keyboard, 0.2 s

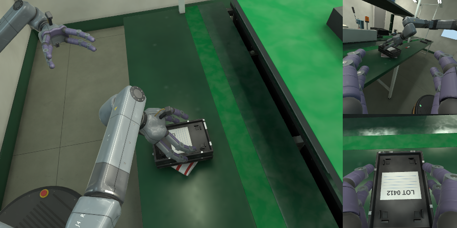R -17 774 469, 69 72 11, 16 0 -99, 111, tips 22 -68 177, 22 61 178, -22 78 177, -22 -77 177. L -427 636 776, 69 7 -72, -71 -18 -68, 151, tips 22 88 176, 22 -88 176, -22 -88 176, -22 88 176. Camera 866, -6 81 59, 100 8 0

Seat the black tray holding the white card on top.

R> f2 x1
